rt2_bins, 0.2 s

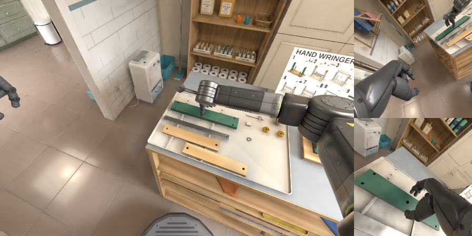R 570 -125 898, 3 -1 -100, 93 -37 3, 48, tips 15 14 125, 24 77 126, 6 77 126, -10 40 66, -22 39 59. L 328 404 1162, 0 0 -100, -94 34 0, 11, tips 15 -28 124, 15 -66 125, 6 -43 74, -10 -40 66, -22 -39 60. Base. Head 0 50. Camera 73 2 1438, 63 0 -77, 0 -100 0

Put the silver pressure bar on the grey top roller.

0 103 143 136 118 103 129 168 128 133 128 128 126 128 128 126 128 128 128 128 128 128 128 128 128 128 128 128 128 225 128 128 128 128 128 128 128 128 128 128 128 128 128 128 128 128 128 128 128 128
